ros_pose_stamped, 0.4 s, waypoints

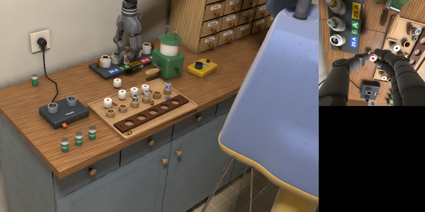R 686 -10 1005, 0 1 -100, -99 12 0, 11, tips 0 -18 176, 15 15 178, -15 17 178. Camera -201 1221 1817, 41 -71 -57, -83 -55 9
pose: {position: {x: 0.6859, y: -0.0097, z: 1.0048}, orientation: {x: -0.663, y: 0.748, z: 0.003, w: 0.004}}
gripper: {position: 0.0111}
thumb: {thumb_x: 0.0000, thumb_y: -0.0175, thumb_z: 0.1763}
index: {index_x: 0.0152, index_y: 0.0154, index_z: 0.1785}
middle: {middle_x: -0.0152, middle_y: 0.0167, middle_z: 0.1783}

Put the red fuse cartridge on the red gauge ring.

pose: {position: {x: 0.7491, y: -0.1488, z: 1.0051}, orientation: {x: -0.675, y: 0.738, z: 0.002, w: 0.005}}
gripper: {position: 0.0000}
thumb: {thumb_x: 0.0000, thumb_y: -0.0133, thumb_z: 0.1751}
index: {index_x: 0.0152, index_y: 0.0125, index_z: 0.1773}
middle: {middle_x: -0.0152, middle_y: 0.0137, middle_z: 0.1770}
